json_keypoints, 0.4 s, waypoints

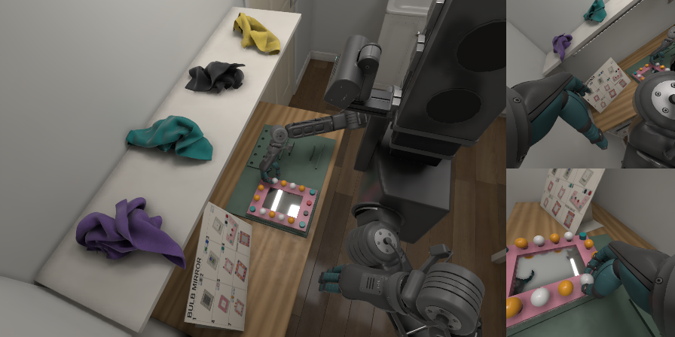R 440 -100 64, -36 24 -90, 64 77 -5, 19, tips 16 27 124, 24 62 125, 6 61 124, -10 43 56. L 72 374 574, 0 0 -100, -100 0 0, 96, tips 15 12 123, 21 -106 124, 4 -106 125, -13 -107 122. Base. Camera 159 537 1250, 28 -47 -84, -93 -36 -11
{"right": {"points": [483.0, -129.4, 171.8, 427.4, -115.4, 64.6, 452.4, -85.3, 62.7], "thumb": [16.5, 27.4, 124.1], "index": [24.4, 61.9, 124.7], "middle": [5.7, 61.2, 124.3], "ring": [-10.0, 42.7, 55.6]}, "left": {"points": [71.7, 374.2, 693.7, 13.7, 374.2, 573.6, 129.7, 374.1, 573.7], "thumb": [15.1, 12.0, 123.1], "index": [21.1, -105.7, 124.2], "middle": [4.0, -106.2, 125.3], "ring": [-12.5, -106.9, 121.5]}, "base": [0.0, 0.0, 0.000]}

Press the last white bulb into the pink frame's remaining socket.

{"right": {"points": [481.2, -128.4, 174.1, 429.7, -109.6, 66.6, 446.5, -89.3, 65.3], "thumb": [15.7, 27.0, 124.1], "index": [24.3, 63.3, 124.9], "middle": [5.5, 63.1, 124.6], "ring": [-9.9, 41.8, 56.2]}, "left": {"points": [71.5, 374.3, 693.7, 13.5, 374.3, 573.7, 129.5, 374.2, 573.7]}, "base": [0.0, -0.7, 0.000]}
